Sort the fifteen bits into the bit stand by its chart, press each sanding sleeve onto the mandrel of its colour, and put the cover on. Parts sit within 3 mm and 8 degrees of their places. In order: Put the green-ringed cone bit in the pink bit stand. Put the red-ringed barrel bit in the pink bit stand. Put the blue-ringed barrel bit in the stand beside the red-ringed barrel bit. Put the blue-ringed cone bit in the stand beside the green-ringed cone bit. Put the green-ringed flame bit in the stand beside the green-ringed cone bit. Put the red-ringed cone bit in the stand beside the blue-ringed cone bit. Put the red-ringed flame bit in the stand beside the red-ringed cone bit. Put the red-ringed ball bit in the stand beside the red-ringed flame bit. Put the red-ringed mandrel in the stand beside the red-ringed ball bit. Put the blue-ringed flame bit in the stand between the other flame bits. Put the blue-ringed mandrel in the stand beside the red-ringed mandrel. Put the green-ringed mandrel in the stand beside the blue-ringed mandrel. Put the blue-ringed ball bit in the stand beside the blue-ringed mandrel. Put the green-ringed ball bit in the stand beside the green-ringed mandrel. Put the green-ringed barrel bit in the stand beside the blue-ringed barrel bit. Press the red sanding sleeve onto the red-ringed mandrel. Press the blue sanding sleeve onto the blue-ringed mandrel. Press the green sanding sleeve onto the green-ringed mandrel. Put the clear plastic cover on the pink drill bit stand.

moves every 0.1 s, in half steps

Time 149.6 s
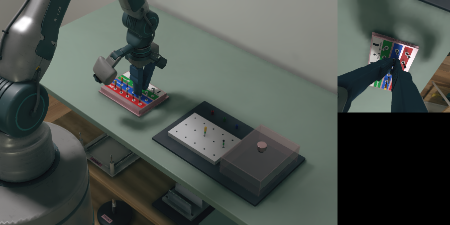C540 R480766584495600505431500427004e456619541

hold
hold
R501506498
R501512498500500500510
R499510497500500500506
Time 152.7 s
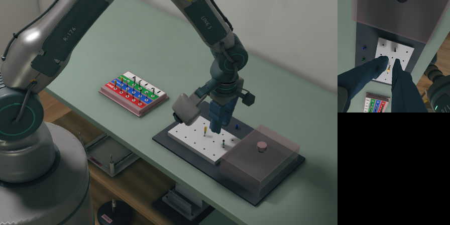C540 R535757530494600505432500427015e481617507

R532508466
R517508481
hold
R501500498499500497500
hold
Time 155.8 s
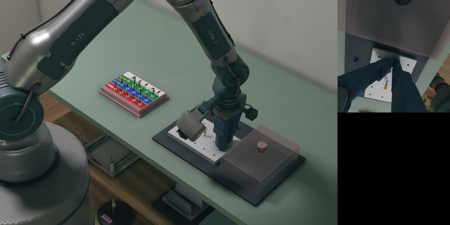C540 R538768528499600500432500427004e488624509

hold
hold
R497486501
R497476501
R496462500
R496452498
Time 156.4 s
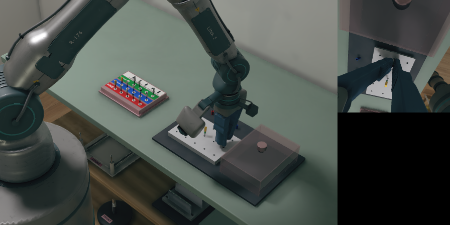C540 R538764528499600501432500427004e486622508

R498446499
R494448504
R476458524502500501500
R455470548
R434484569
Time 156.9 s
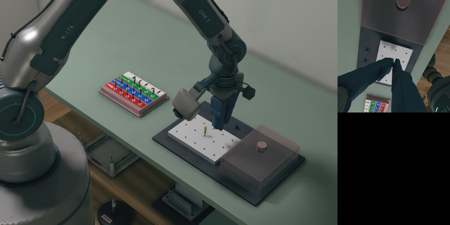C540 R534753533499600501431500427004e478615508

R424494582501500503500
R420498587503500503500
R419498589
R417498588504500502500
R417500588503500503500
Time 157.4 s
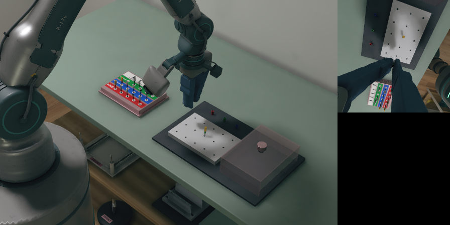C540 R514752555498600502431500427004e468612520

R419500589
R419500589503500503500
R417498588
R420500587505498502500
R428502579
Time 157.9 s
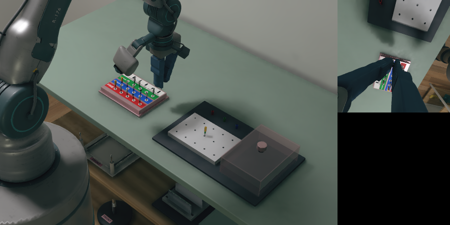C540 R494753578497600503432500427004e458613531

R440506567503500503500
R458510545
R476512524
R490506509
hold
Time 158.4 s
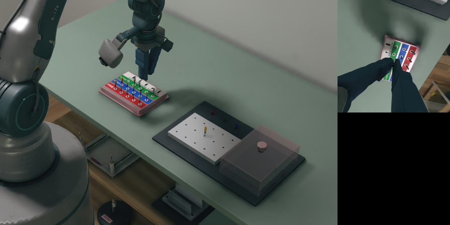C540 R484755589495600504432500427004e454615538

hold
R501498498
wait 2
R501498498
R502498496
hold
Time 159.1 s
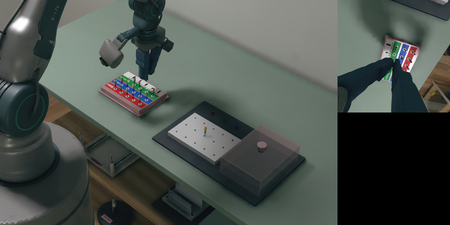C540 R485755589495600504432500427004e455615538

hold
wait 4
R499508497
R501520498
R500532500
R500536500
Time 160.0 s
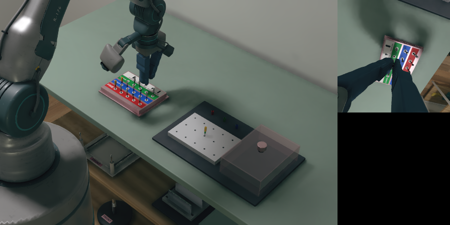C540 R485760589495600504432500427004e456618540

R499532497
R499522497
R499514497
R499510497
R499506497
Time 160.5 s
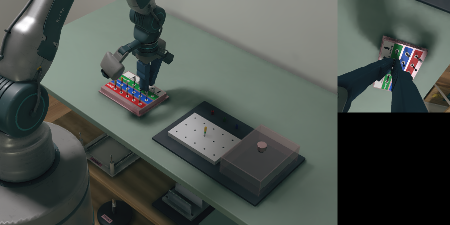C540 R485766589495600504432500427004e458621543

hold
hold
hold
R500504500
R498510499500500500510
R498510499500500500506
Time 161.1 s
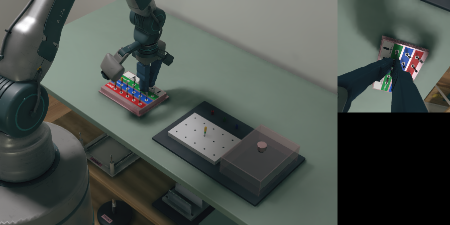C540 R485767589495600504432500427004e459622544

hold
hold
R501496498
hold
hold
hold
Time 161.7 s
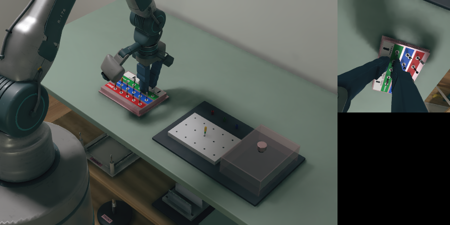C540 R485768589495600504432500427012e459623544

R498484499
R498470499
R499454497
R503450493500500500503
R519456476
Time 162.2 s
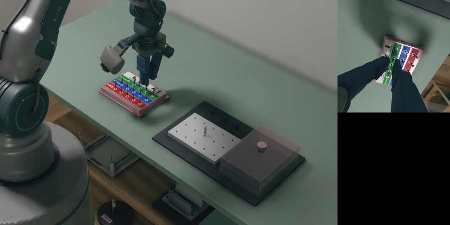C540 R485759588495600504432500427012e456618540

R536470453
R557482431
R568492416501500498500
R573496410499500497500
R572498412
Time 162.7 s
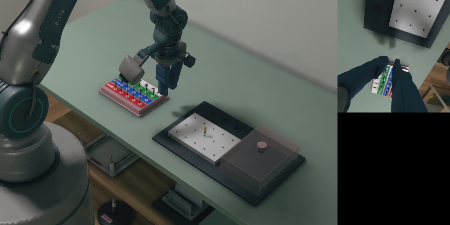C540 R501756569496600505432500427015e463614529

R572498412
R572498412
R572498412
R570498415497500497500
R563502423
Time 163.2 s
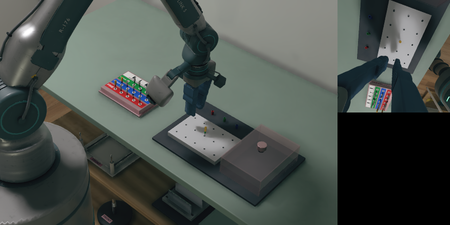C540 R519756547496600504432500427015e473614517

R551506435
R533510455
R518510475
R506504492
hold
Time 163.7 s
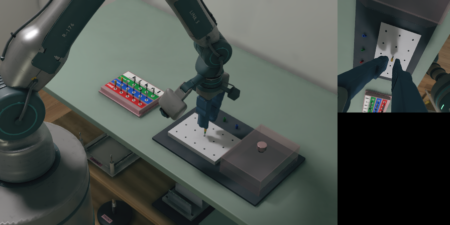C540 R526758539497600504432500427015e478616512

hold
hold
R498498499
hold
hold
R496498500
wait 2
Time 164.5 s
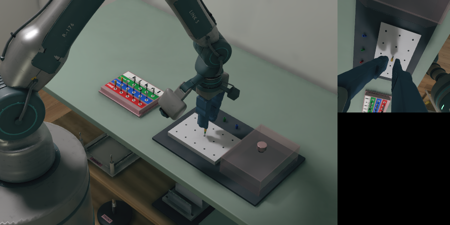C540 R526759539497600503432500427015e478616512

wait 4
R497504501501500503497
R499512502503500503500
R499526502
R499532502
R497530501
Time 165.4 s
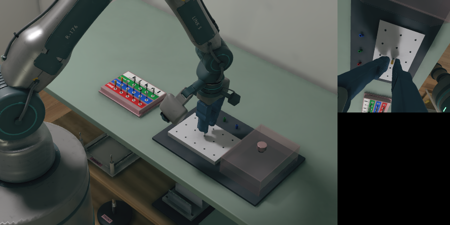C540 R526764539495600505432500427012e481620513

R497522501
R497512501
R497506501
R497502501
hold
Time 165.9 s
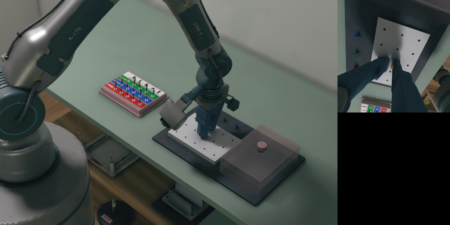C540 R526768540495600505432500427012e484622514

hold
R498496499500500500488
hold
hold
hold
hold
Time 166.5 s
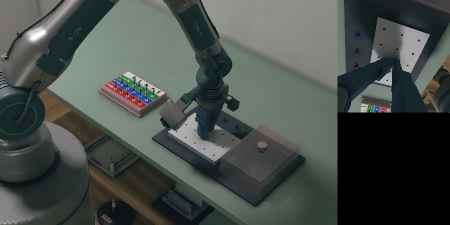C540 R526768540495600505432500427005e484622514

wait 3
R498488499
R498476499
R498462499
R496452500
R496446500
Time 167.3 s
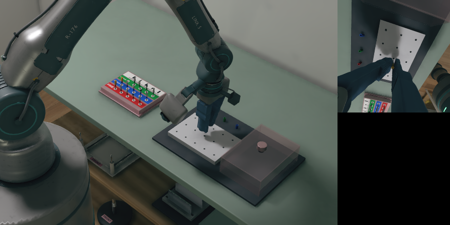C540 R526761540495600505432500427005e480618513

R494448504
R480460520
R460470541
R439484563
R429492576
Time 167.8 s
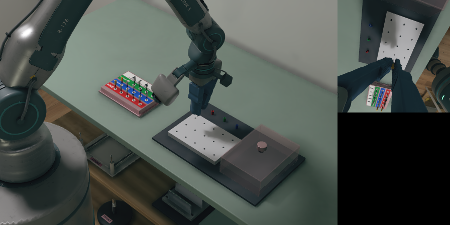C540 R519752547495600504432500427005e471612515

R425500580500500500500
R425500580
R423498580
R425498580
R425498580
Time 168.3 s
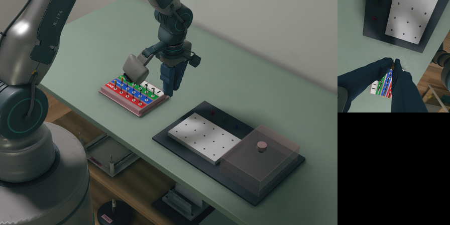C540 R500752568496600503431500427005e462612526

R424498582
R424498582500500500500
R425500580
R426500579
R427500577
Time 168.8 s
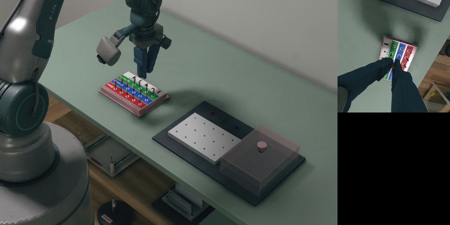C540 R482753589497600502431500427005e452614537

R437502568
R447506555
R466510537
R480510520
R493506506
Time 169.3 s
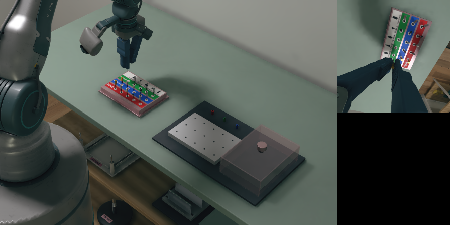C540 R470755602496600503431500427005e446617545

hold
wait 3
R501496498
R502496496
hold
hold
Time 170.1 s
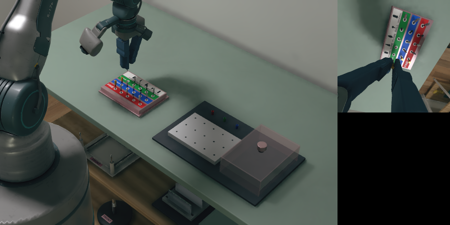C540 R470755602496600503431500427005e446617545

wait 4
R501508498
R501520498501500498500
R501532498
R499536497
R499532497
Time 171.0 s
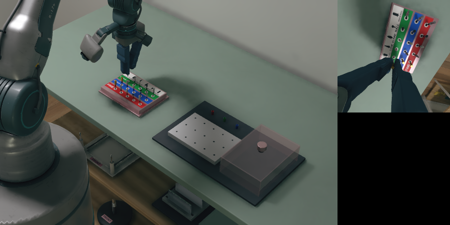C540 R470761602497600503431500427005e448621548

R501522498
R501514498
R501510498
R499504497
hold
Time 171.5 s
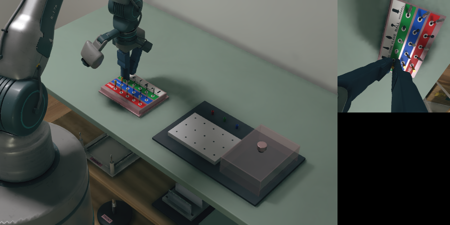C540 R470766602497600503431500427005e449623550

hold
hold
R501506498
R501512498500500500510
R501510498500500500506
hold
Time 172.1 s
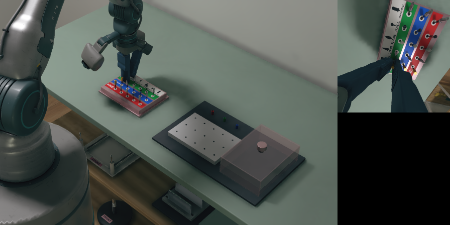C540 R470768602497600503431500427005e449625551

hold
hold
hold
R499484497
R499468497
R499454497
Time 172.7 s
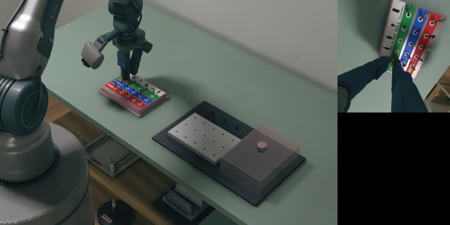C540 R470765602497600503431500427012e448623550

R502450495498498499503
R523456484492492492500
R545468472482486486500
R561484461478482480500
R569496458476480476500
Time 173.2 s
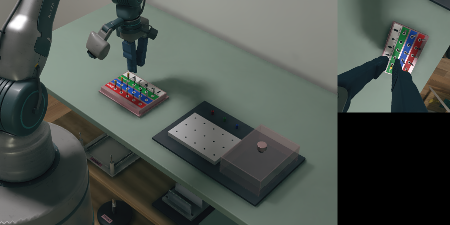C540 R478756598506600494438499422015e447619546

R572504455476478474500
R574506456477478472500
R574506456480478471500
R572504455481480470500
R572504455481480470500
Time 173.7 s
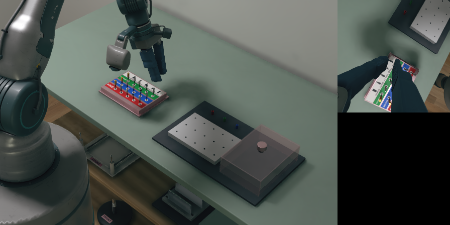C540 R496758587531593479453495412015e450622548

R574504456481480468500
R576504457482480466500
R577504455484480467500
R574502456486480468500
R573502458487480466500
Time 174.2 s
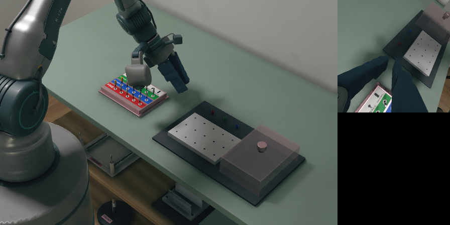C540 R516759576558577475468493405015e454627550

R573504458488480464500
R575504459490480463500
R572508462494480464500
R565512463494482469500
R544516474496488479500
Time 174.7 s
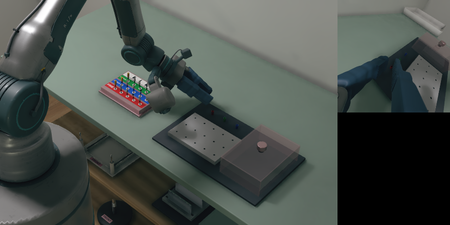C540 R534761567582555482483493402015e464635553

R524518485499494487500
R508510492
hold
hold
hold
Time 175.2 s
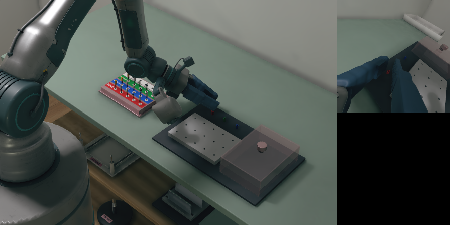C540 R538763565585550484485493401015e467640554

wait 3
R501508498
R503518499
R505520498
R507516499
R506512501
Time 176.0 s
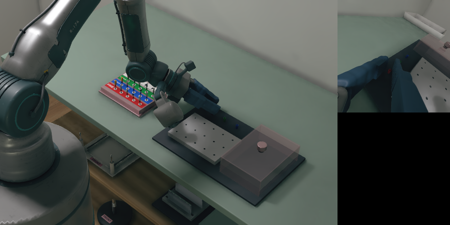C540 R539767565585550483485493401015e469643555

R506510501
R504508500
R503506499
R501504498
hold
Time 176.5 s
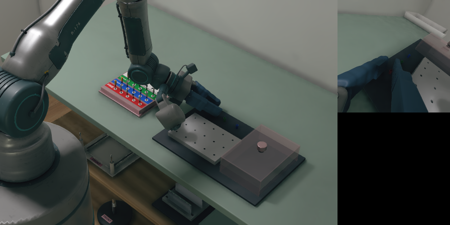C540 R540769565585549484485493401015e470645556

hold
R498500499
R498500499499500502485
hold
hold
hold
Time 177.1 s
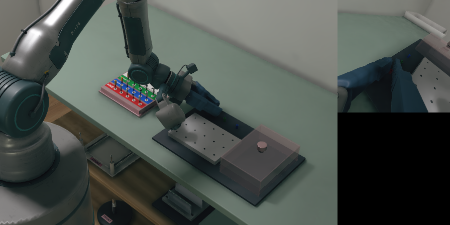C540 R540769565585550483485493401006e470645556

hold
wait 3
R498494499
R498488499
R499480497
R497474497
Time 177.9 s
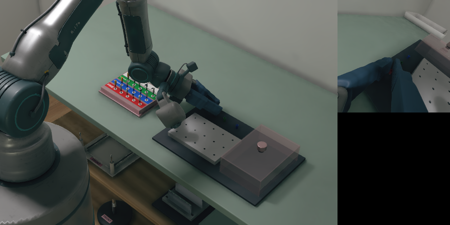C540 R540767565585550483485493401006e469644555

R499462497
R498452499
R498446499
R494446499501500498500
R470454504501494498500
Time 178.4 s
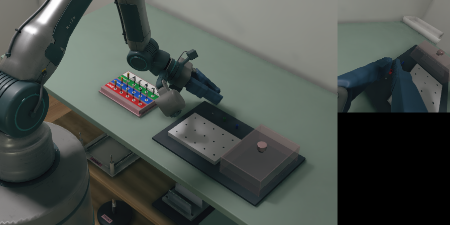C540 R539756565585550484485493401006e465634550

R441466509500488500500
R413480514500484500500
R397490516500482500500
R389496519500478500500
R387496518500478500500
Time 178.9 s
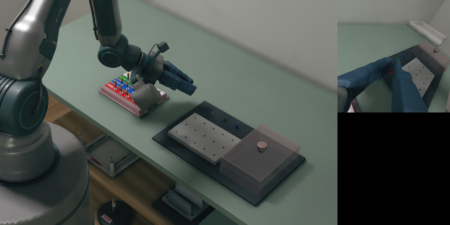C540 R518752569587550497500493400006e452627552

R388496516500478500500
R390498517500480500500
R403500516500482500500
R420504513500484500500
R447510507499490502500
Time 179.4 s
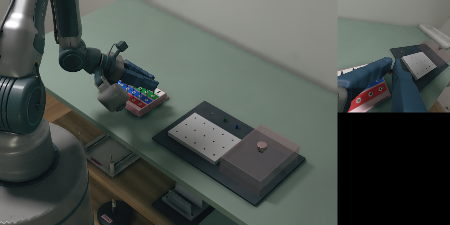C540 R492751574586549512517493402006e434625557

R468510503499494502500
R487506501
R496502498
hold
hold
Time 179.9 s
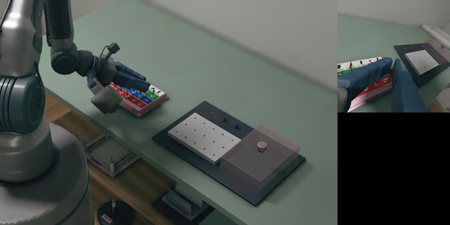C540 R488753575585550514520493402006e431626559

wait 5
R495508496
R492516494
R493518495
R497514497
R499510497
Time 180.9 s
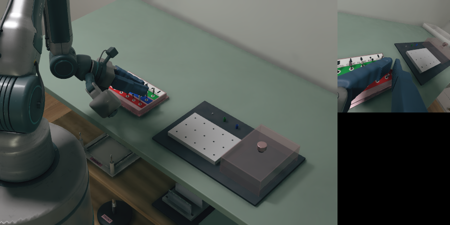C540 R486757574586550514520493402006e430630562

R501508498
R501506498
R501506498
hold
hold
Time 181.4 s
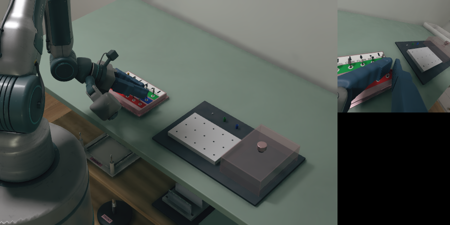C540 R486759574586550514520493402006e430632563

hold
R501502498
R503506499
R503508499
R501506498
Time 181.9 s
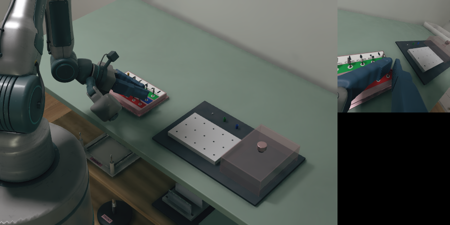C540 R487760575586550514520493402006e431633564

R500508496
R500510496
R502512496
R502514496
hold
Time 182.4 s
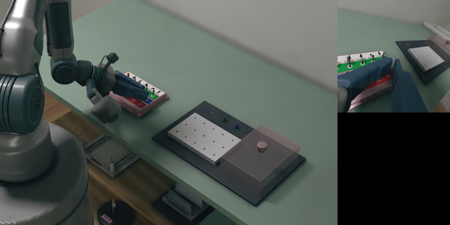C540 R487761574586549514520493402006e431634565

hold
hold
hold
R502508495
R502504496500500500500
